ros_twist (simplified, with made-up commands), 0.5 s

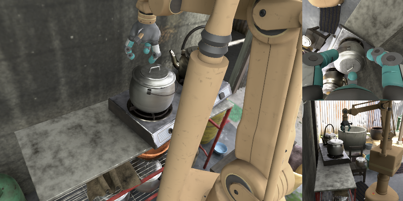R 435 342 487, -1 0 -100, 58 81 0, 63, tips 0 -42 119, 37 21 119, -37 21 119. Camera -303 240 875, 78 5 -63, 15 -98 10

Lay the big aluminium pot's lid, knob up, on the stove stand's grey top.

twist: {linear: {x: 0.225, y: -0.036, z: -0.083}, angular: {x: -0.01, y: -0.01, z: -0.48}}
gripper: {position: 0.042}
thumb: {thumb_x: 0.000, thumb_y: -0.003, thumb_z: 0.003}
index: {index_x: 0.006, index_y: 0.004, index_z: 0.005}
middle: {middle_x: -0.007, middle_y: 0.005, middle_z: 0.005}
